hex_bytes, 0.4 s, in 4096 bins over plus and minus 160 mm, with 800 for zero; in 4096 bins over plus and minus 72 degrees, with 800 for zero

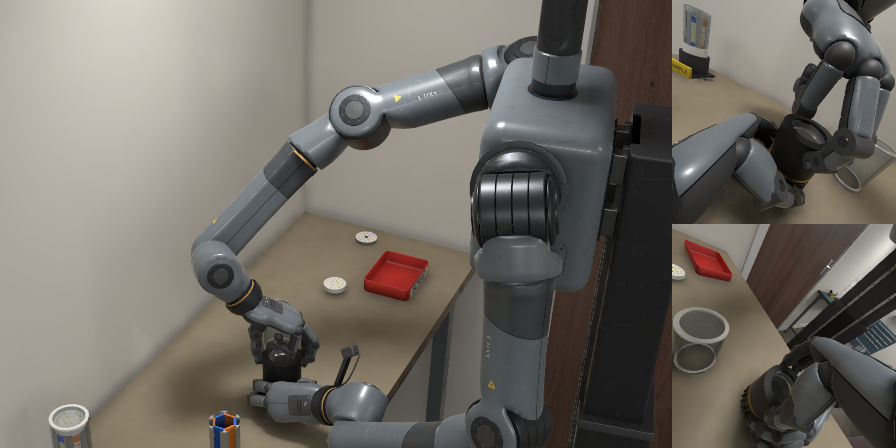R -67 1109 1460, 1 100 -1, 100 0 8, 59, tips 18 10 124, 27 86 125, 6 86 125, -14 43 56. L -65 1174 1455, -16 51 85, 98 0 18, 61, tips 17 -7 124, 27 -84 124, 6 -84 124, -13 -42 57. Camera 1198, 1 50 87, 100 -3 0

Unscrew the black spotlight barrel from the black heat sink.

8067FE8058048064F08AB8008008008008008008008008008008008008007FF7FF800800800859800800800800800800800800800800800800
